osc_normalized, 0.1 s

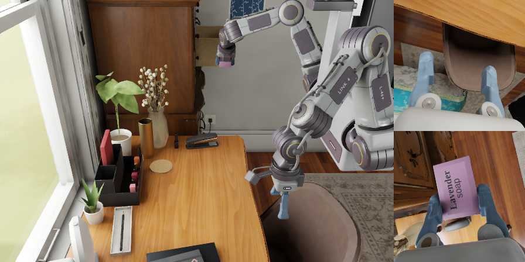R 349 -523 351, -1 -59 -81, -100 4 -2, 50. L 280 275 258, 0 0 -100, 0 -100 0, 72. Base. Camera 500 926 851, -2 -86 -51, -100 2 0

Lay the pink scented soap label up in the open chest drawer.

[0.000, 0.000, 0.000, 0.000, 0.000, 0.000, -0.29, 0.000, 0.000, 0.000, 0.000, 0.000, 0.000, -1.00, 0.000, 0.000, 0.000]
